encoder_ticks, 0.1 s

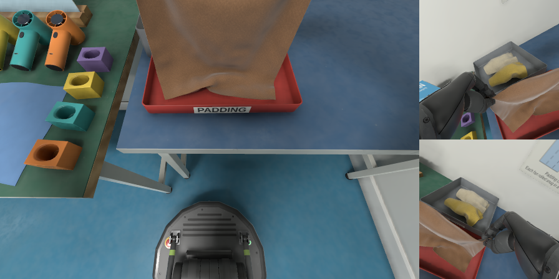R joints 143 44 -77 97 -87 91 -120, 562 -153 1014, 0 21 -98, 100 1 0, 0, tips 14 39 125, 24 47 125, 7 48 125, -10 43 56, -22 42 51. L joints 148 36 -83 97 94 -88 68, 559 97 1014, 0 -21 -98, -100 -1 0, 0, tips 16 -42 124, 24 -49 125, 6 -45 124, -10 -43 56, -22 -42 51. Torso joints 66. Base. Head 0 45. Camera 256 0 1086, 39 0 -92, 0 -100 0
3679,2544,1173,3153,1053,3086,684,0,14,39,125,24,47,125,7,48,125,-10,43,56,-22,42,51,3729,2462,1106,3146,3113,1047,2818,0,16,-42,124,24,-49,125,6,-45,124,-10,-43,56,-22,-42,51,66,0,0,2048,2047,2559

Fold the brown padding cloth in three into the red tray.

3702,2541,1186,3149,1073,3113,688,0,20,75,106,18,31,116,4,31,115,-10,44,56,-21,42,51,3751,2459,1120,3144,3132,1020,2828,0,21,-80,102,17,-30,116,4,-29,113,-10,-43,56,-21,-41,52,66,0,0,2048,2047,2559
